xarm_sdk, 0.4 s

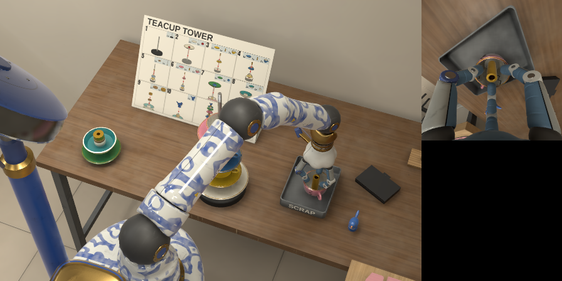R 559 -286 67, -1 0 -100, 45 -89 0, 37, tips 0 -26 147, 23 13 147, -23 13 147. Camera -632 -431 1686, 59 23 -78, 34 -94 -2
arm.set_servo_cartesian([558.8, -285.6, 67.3, -179.9, 0.3, 26.8])
arm.set_gripper_position(218)
arm.move_thumb(0.0, -26.0, 146.6)
arm.move_index(22.8, 13.2, 146.9)
arm.move_middle(-22.8, 13.3, 146.8)

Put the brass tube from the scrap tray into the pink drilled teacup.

arm.set_servo_cartesian([558.8, -285.6, 67.9, -179.9, 0.3, 27.1])
arm.set_gripper_position(101)
arm.move_thumb(0.0, -15.3, 146.6)
arm.move_index(13.0, 7.6, 145.2)
arm.move_middle(-12.9, 7.6, 145.1)
